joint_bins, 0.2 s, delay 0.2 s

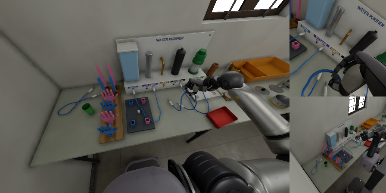R joints 126 104 68 122 91 66 -155, 412 -307 212, 0 30 -95, 100 0 0, 0, tips 14 28 91, 16 42 92, 5 38 53, -9 36 47. Torso joints 808. Base. Head -11 53. Camera 123 -17 623, 59 -11 -80, -19 -98 0

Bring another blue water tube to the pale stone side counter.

116 151 125 142 118 120 118 2 128 128 128 128 128 128 128 128 128 128 128 128 128 128 128 128 128 128
